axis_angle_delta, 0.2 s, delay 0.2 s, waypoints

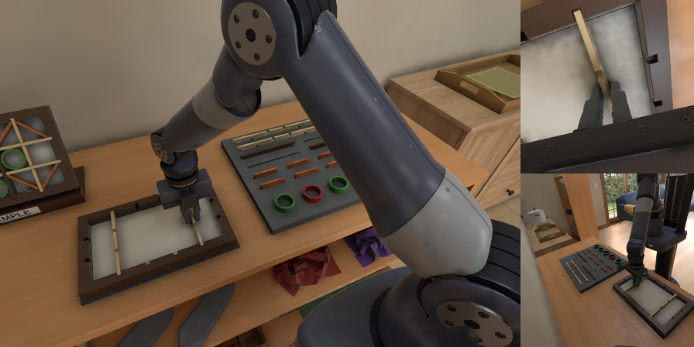R 499 262 30, 0 0 -100, 0 -100 0, 14. Base. Camera 6 302 605, 67 -30 -68, -41 -91 0

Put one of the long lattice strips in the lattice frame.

position: 0.1 -0.1 2.0; rotation: -0.86 -0.39 0.33 0.5; gripper: 2.2
base: 0.0 0.0 0.0
